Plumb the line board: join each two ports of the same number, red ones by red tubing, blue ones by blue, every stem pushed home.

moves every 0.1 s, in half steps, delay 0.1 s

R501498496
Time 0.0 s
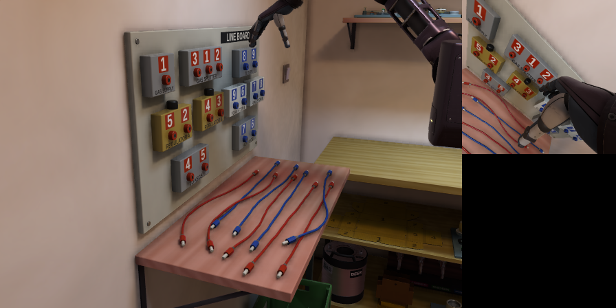C517 R525515552500600500407500537081t513490603i518589604m503590605r489590602l476588586e608476573

Rm500499500
R502500497i498500500m500484499r500491501l500498501
Ri496500500m500463488r500464495l502480506
Ri496500500m501452468r502446473l505455497
Ri497500500m502463463r502455456l506448474
Rm502483472l504465460
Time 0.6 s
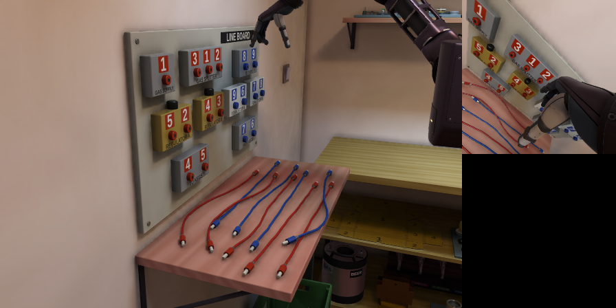C517 R525515552500600500407500537065t513490603i514589604m504546586r490544589l479556590e608476573

hold
Rm500498494l500499486
Rm500500496r500500498l501500498
R499500497r500500498l501500498
R497508493500498500500
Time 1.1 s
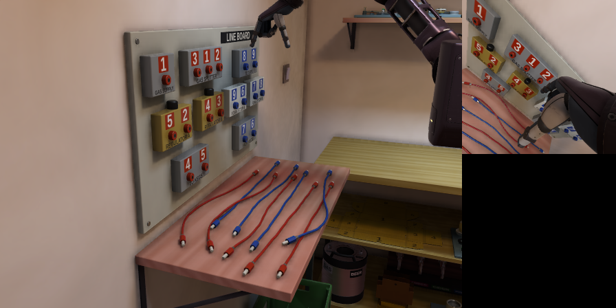C517 R525515552500600500407500537061t513489603i513589604m505536564r491533559l482532553e608476573

R495522489499494497500m500500499r500500498l500500499
R492538483496490495500l500500499e480528516
R490554479493488496500e475542524
R488568475492484494500r500500499e471552526
R488578471490482493500r500501499l500501500e468560527
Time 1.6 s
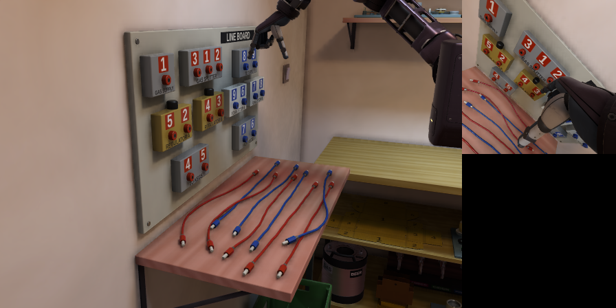C517 R523524549503600497405504530061t513489603i513589604m505537562r491533557l482532550e605481576

R492588466487480494500e467574531
R497594462484478494500e469586532
R500598460483478496500e473596533
R506600458479478498500e479604532
R512598457478480500500e489612531
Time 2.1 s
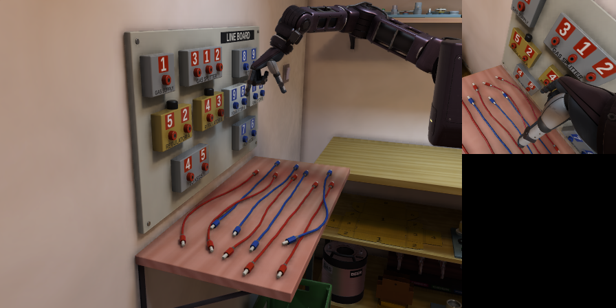C517 R522548540510598485401512510061t513489603i513589604m505537562r491534556l482533550e596500583

R517594461477484502500e500616529
R522592464477486502500e508618524
R524588471476490503500e520614520
R528580476478494504500e527614513
R531574482479496506500e539606514
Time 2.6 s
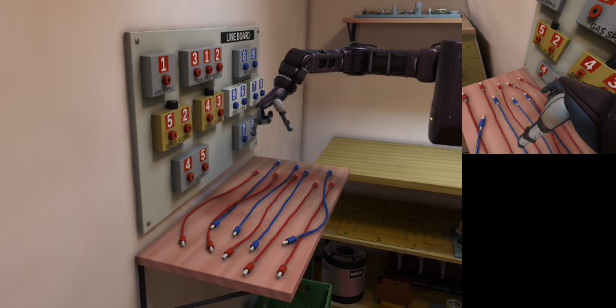C517 R527572531511594467401510495061t513489603i513589604m505537562r491534556l482533550e596529590

R532568488481498507500e545598508
R532562492484502506500e549586506
R533554498487504506500e552580501
R532550499489504505500e550566500
R529542503492504504500e549556499
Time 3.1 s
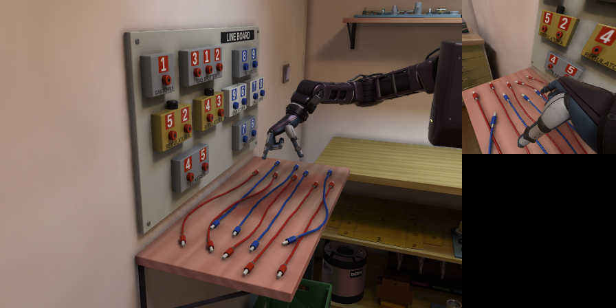C517 R535588529506588453400504495061t513489603i513589604m505537562r491534556l482533550e607554591

R527534503494504506500e544544498
R523528505495506504500e540536498
R518522505e533526498
R513516502499502502500e523518498
R508508498
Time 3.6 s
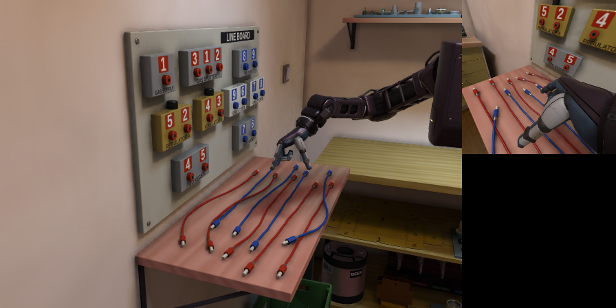C517 R540596530501586449400500498061t513489603i513589604m505537562r491534556l482533550e618565591

hold
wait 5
R501500496
hold
hold
hold
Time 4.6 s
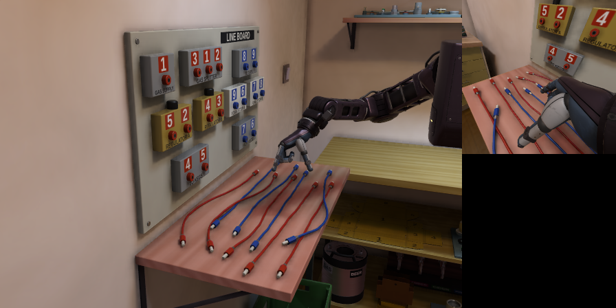C517 R541596530501586449400500498061t513489603i513589604m505537562r491534556l482533550e620566591

B503504504
B510514516
B519527532
B525537543
B527539545
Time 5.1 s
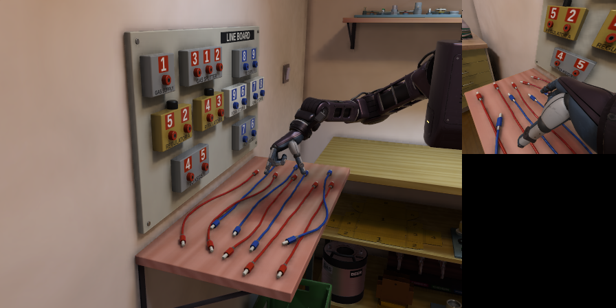C517 R532596519503586449400499492061t513489603i513589604m505537562r491534556l482533550e609566586

B523533538
B514520524
R513494509499502502500
R515494510
hold
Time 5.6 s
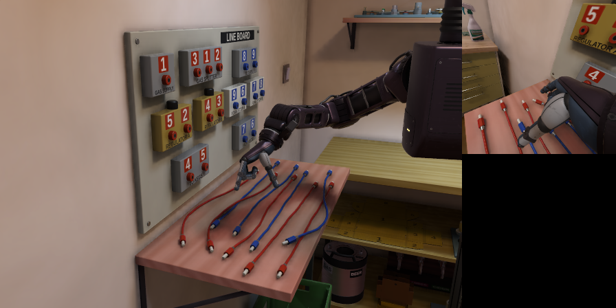C517 R516596499509586450401500483061t513489603i513589604m505537562r491534556l482533550e584566572

hold
hold
hold
hold
hold
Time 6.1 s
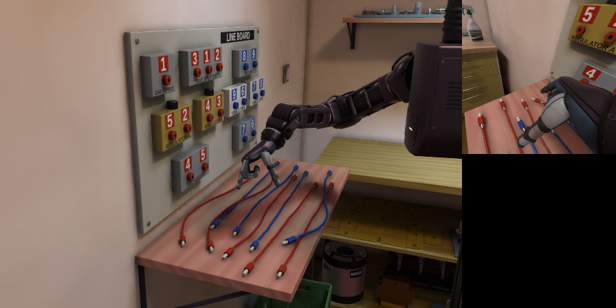C517 R516596500508586450401500484061t513489603i513589604m505537562r491534556l482533550e585566572

hold
hold
R481518492504502498500t500504501i500496501
R460536488506504494500t500512501i500489501
R441552485508506491500t500511501i500486501
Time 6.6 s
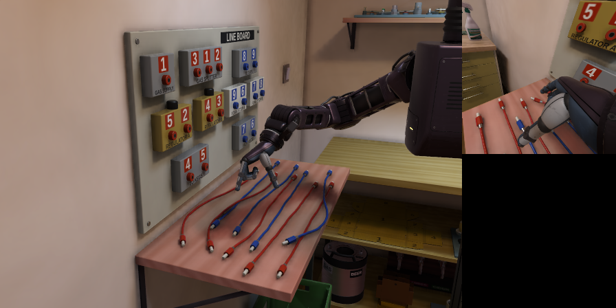C517 R514599500509587451401501485058t513491604i513586605m505537562r491534556l482533550e584567571

R428560486510506492500t500513500i500487500
R421566489510506492500t500511500i500487500
R417564491508504496500t500512500i500487500
R423562490501500503500t500513500i500488500
R436560489496496507500t500511500i500490500
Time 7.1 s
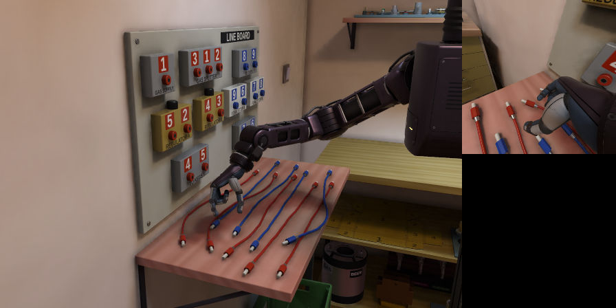C517 R495615497513589456401509488028t513510605i513565605m505537562r491534556l482533550e570571557

R457556493491494511500t500509500i500495500
R476548496489492512500t500501500i499500500
R491530499493494510500t501509498i501488497m500500499r500500499l500500499
Rt500503500i500498500m500500501
Rt501515496i502486496m500500499
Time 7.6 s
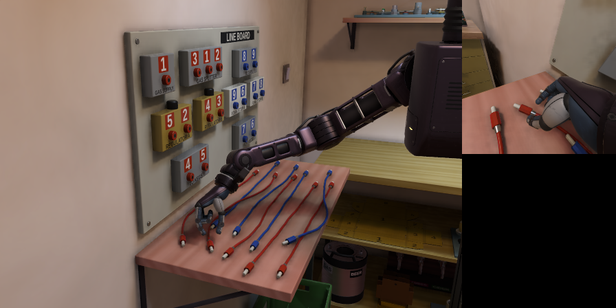C517 R486626496509586451402501482011t513522604i513554604m505537562r491534556l482533550e566575547

Rt499498500i499503501m500500501
R501502496t499497501i499504501l500500501
R501512484
R499524473500498500500
R499530473
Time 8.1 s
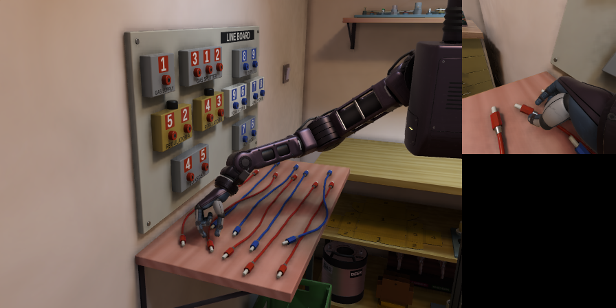C517 R486628494509586451402500482011t512522605i513556605m505537563r491534555l482533550e566576546

R499528483500498500500
R501518491
hold
R502504497
hold
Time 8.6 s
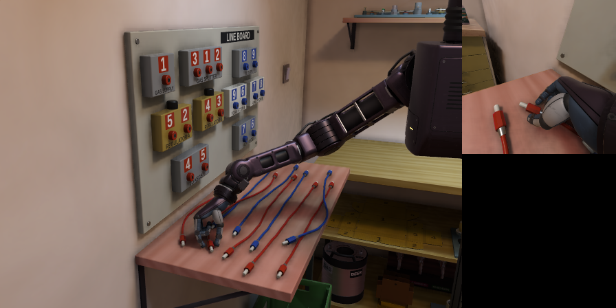C517 R486632492510586451402500481012t513522605i513556605m505537563r491534555l482533550e564578541

hold
R502502497
R502500497
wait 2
R501500498
hold
Rt499506500i500496500
Rt500506500
Rt500507500i500495500
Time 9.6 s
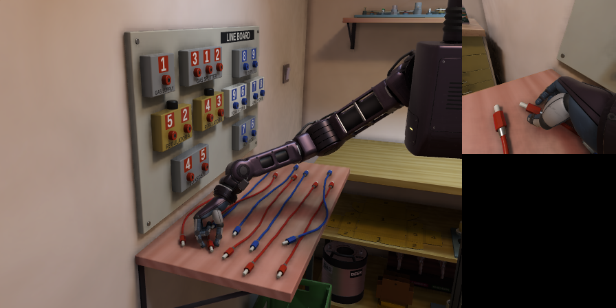C517 R486632491510586451402501481011t513522605i513556605m505537563r491534555l482533550e564578541

Rt500506499i501495500
Rt499506499i500495500
Rt500506498i501495498m500500499l501500499
Rt500515494i502486494m500500497r500500498l501500498
Rt502522490i504479490
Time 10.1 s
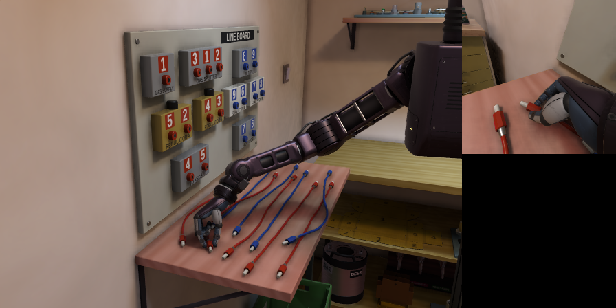C517 R486632491510586451402500481004t513528605i513551606m505537563r491534555l482533550e564578541

Rt501515495i502487495m500500497r500500497l501500498
Rt501511497i502490497m500500497l501500498
Rr500500498
R502498497m500500497r500500498l500500498
Rr500500498l500500498
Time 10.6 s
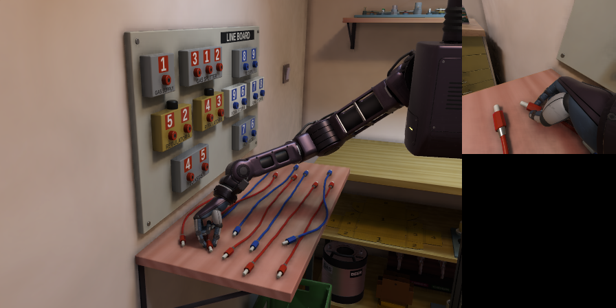C517 R486632491510586451402500481003t513529604i513551605m505537558r492534552l483533547e564578541

hold
Rm500500498r500500498l500500498
R501494496500502500500t501513496i501487495m500500498r500501498
R502482494497506498500i502486495m500500498
R504470491491512492500m500500498l500501499
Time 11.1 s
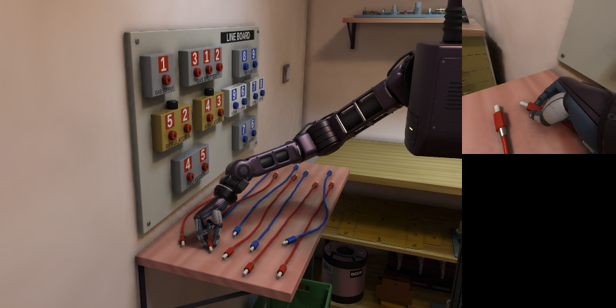C517 R486632491510586450402501482003t513529604i513551605m505537555r492534549l482533545e565578541

R505464489482524483500m500501498r500501499
R506462487475534476500t502513495l500501499e506496516
R509460487470540473500t502515495i502486495l500501499
R510458485468542472500t502514495i501487495r500501499
R513456484467542471500t502516494i502484494
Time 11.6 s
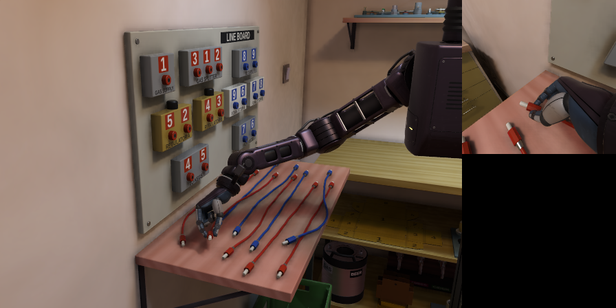C517 R487623489509575435401515503003t513529604i514551605m506538553r492535548l482534543e566577545

R514454486467544471500t502513495i501486495
R516454487466544472500t502514495
R514452490466542472500t502513496
R512450501466542472500i502487495
R511450512466542472500
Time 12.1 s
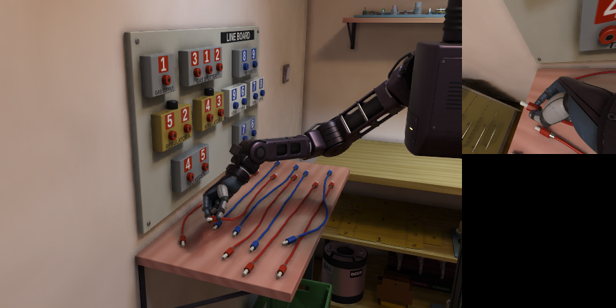C517 R490610485496551414415544530003t513529604i513551605m506538553r492536547l482535543e572581548

R509450523466542472500
R508450527464542474500
R509450530464542474500
R510446533464542474500
R508444534464542474500e513500516
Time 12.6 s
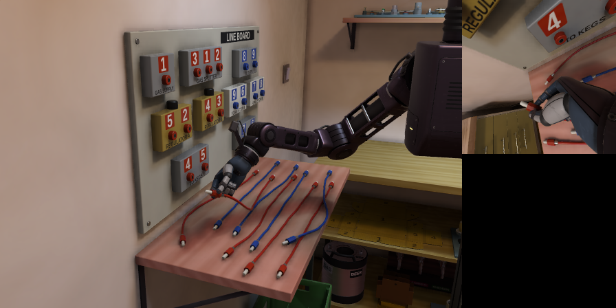C517 R491596491471527408444573539003t513529605i513551605m506538553r492536547l482535543e577583550

R507440536464542474500
R508438539464540474500
R506434542462540475500
R499432545460540473500t502516494i503484494e496484517
R491434547462538475500t502514495i502487495e488468526
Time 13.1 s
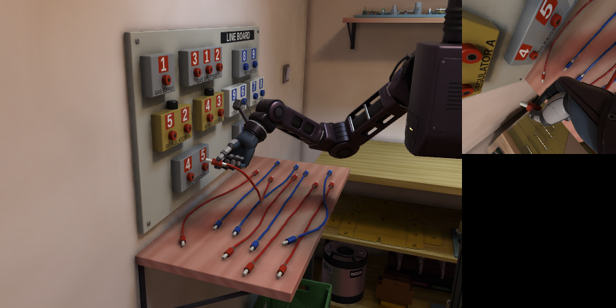C517 R492580502442509419476593527003t513529605i513551605m506538553r492536547l482535543e580583553

R478438548465534477500e480458530
R468450544468530479500e475456527
R463468533477522485500t502514495i502486495
R467484521487512491500t502513495
R481494507
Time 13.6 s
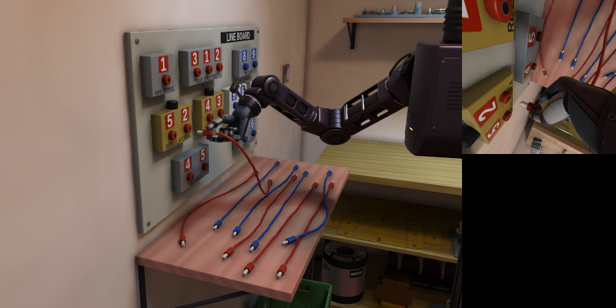C517 R485566515422501437500600502003t514529604i513551605m506538553r492536547l482535543e575574559

R496498499500502500500
Rt502513496
hold
hold
hold
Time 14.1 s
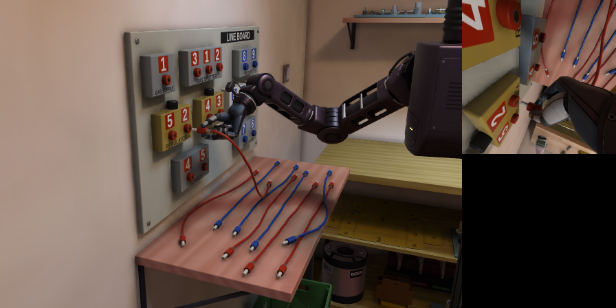C517 R483566516421501439501600500003t514529604i513551605m506538553r492536547l482535543e573573558

R497500501499494497500
R494500506499490494500e492478512
R492498504498492496500e492474516
R491498503e494480513
R492498502
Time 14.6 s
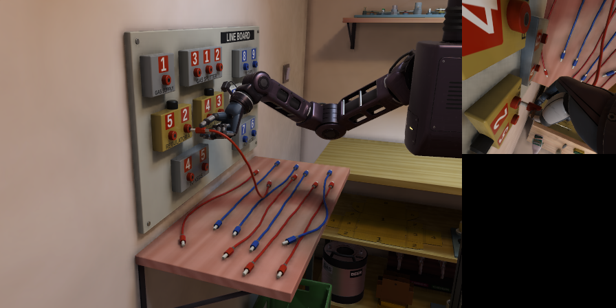C517 R482566517424502435504600499003t514529604i513551605m506538553r492536547l482535543e572570560

R492498502
Rt503516494i503484494
Rt504519492i504481492
Rt504522491i504478490
Rt504524489i502475487
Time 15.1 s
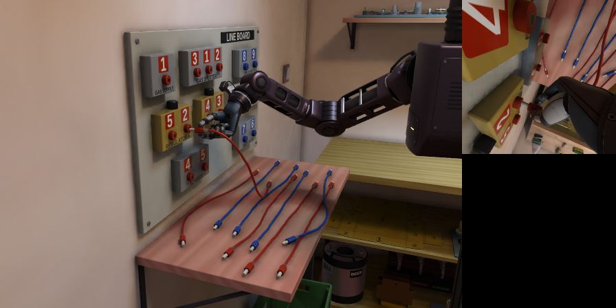C517 R481566517424502435504600498003t513529604i516551605m506538553r492536547l482535543e572569561

Rt504525488i498472484
Rt507527487i503471484
R506498494i504472485
R512500493t507519492i503480491
R516502491t505513495i502487495r499501499
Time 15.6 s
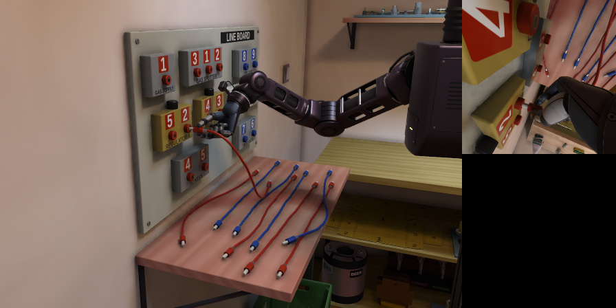C517 R480566518424502435503600498002t512530604i513550605m506538553r492536547l482535543e572569561

R513500492t505515494i501485494
R509498494t503513496i499486495
Ri502487496
Rt501513496
Ri502487495
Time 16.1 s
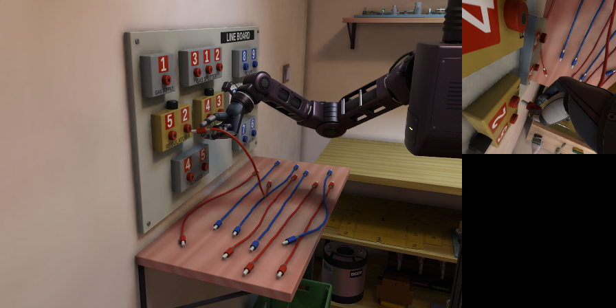C517 R482566517424502435504600498003t516529604i513551605m506538553r491537546l481535543e573570561

hold
R502500497502500501500
R503500495504502508500
R506500494507502514500
R507500493508504520500
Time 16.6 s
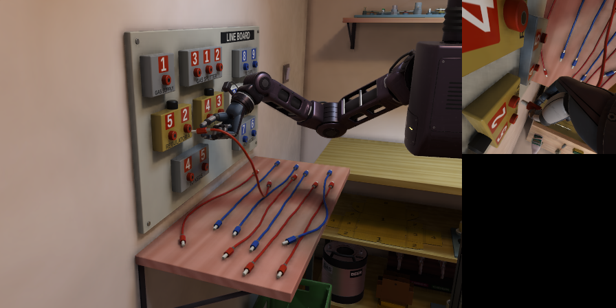C517 R483566516424501435502600500003t516529605i513551605m506538553r491537546l481535543e574570561

R504500493508504520500
R501500496507504519500t499513495i502486495
R499500497504502512500
hold
R501498498502500501500
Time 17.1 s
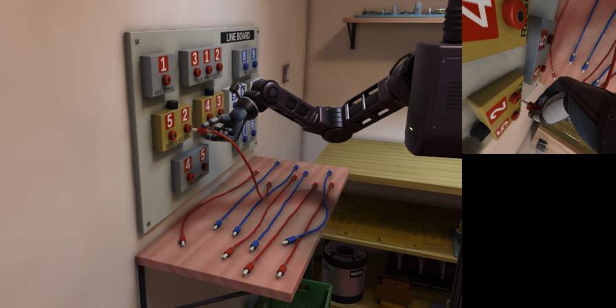C517 R483566516422493437486599506003t515529604i513551605m506538553r491537546l481535543e577574561

hold
hold
R497498498497510493500
R494496498494516487500
R491496499495514489500
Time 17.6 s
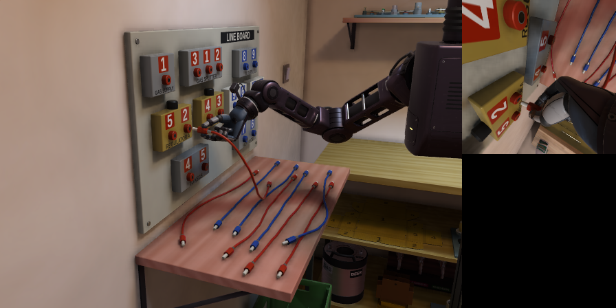C517 R483566516421494439488599506003t514529604i513551605m506538553r491537546l481535543e577574561

R490498501
R492498502
R492498502
hold
hold
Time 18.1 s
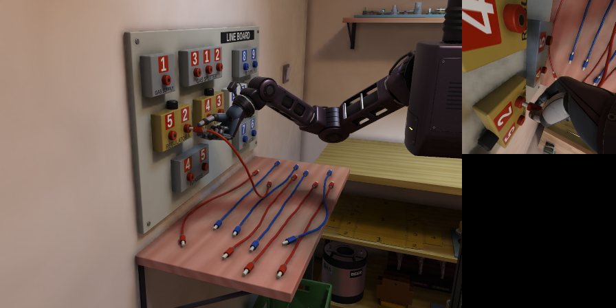C517 R480566517417496444493600504003t513529604i513551605m506538553r491537546l481535543e574573559

Rt503515494i503483493
Rt503518493i504480492
R498498499499500497500t504525489i505474487r500500501
R494498501495500489500t505535480i508465478
R489498502492500480500t506539475i509462472
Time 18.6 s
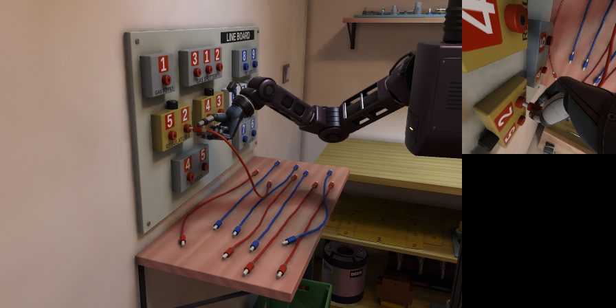C517 R480566517417497444493600504002t514529604i513551605m506538553r491537547l481535543e574573559

R482498505491500475500i510462472
R478498507489500473500t508539475
R479500506491500477500
R481500507496502485500t512537476i510460471
R478502507497502493500e487482501
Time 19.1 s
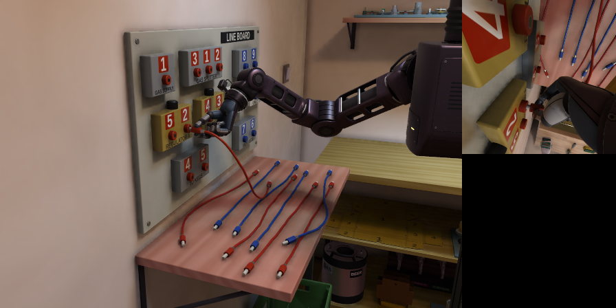C517 R478565518418508443513599496000t508532603i513552605m506538553r491536547l481535543e568568558

R478504507t514535478r500500499e494486506
Rt511536476i509459473e497490505
hold
hold
hold
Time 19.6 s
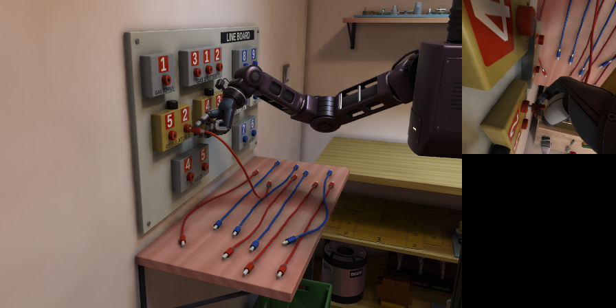C517 R477565519418510443516599494000t505534602i513553605m506538553r491536547l481535543e567565559

R486506503504502505500t514534478i509460475
R494508498512502525500t507518493i504478492
R501508496521500545500t500499500i500500501
R501506496516500537500t499498500i500503500
R499502494
